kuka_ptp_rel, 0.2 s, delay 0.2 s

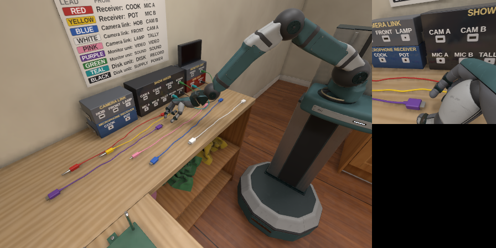R joints 52 55 89 -22 61, 546 -553 46, 74 -8 -67, -10 -99 1, 19, tips 15 24 124, 16 71 125, 7 43 74. Torso joints 650. Base. Camera 998 -42 540, -59 -52 -62, -66 75 0

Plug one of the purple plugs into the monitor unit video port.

PTP_REL {A1 -0.23, A2 0.93, A3 -1.75, A4 0.84, A5 0.12}
GRIP(18.4)
